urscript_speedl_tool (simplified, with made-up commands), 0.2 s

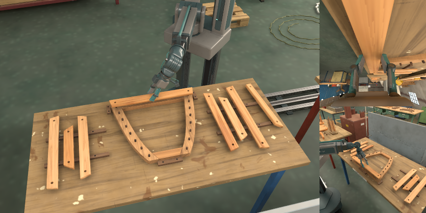R -47 1080 1102, -50 86 -11, 23 0 -97, 45. Base. Camera 1156, 0 73 69, 100 0 0

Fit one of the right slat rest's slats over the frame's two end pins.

speedl(in_tool([0.000, 0.000, 0.000, 0.00, 0.00, 0.00]), a=5)
rq_move(160)
set_base([0.000, 0.000, 0.00])
